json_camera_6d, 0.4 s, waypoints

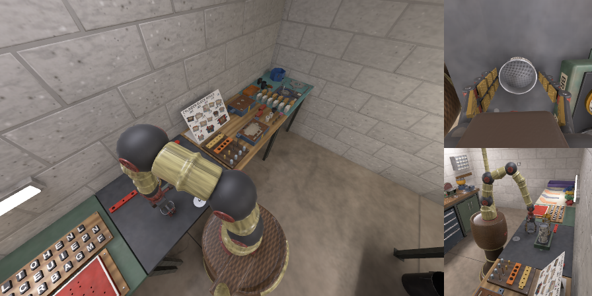R -331 358 894, 1 63 78, -76 -50 41, 91. Base. Camera 960, 0 -62 -79
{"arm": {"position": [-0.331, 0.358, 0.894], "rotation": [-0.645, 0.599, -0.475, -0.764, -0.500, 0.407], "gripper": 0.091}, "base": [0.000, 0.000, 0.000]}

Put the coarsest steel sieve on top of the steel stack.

{"arm": {"position": [-0.331, 0.358, 0.893], "rotation": [-0.644, 0.598, -0.477, -0.765, -0.504, 0.402], "gripper": 0.069}, "base": [0.000, 0.000, 0.000]}
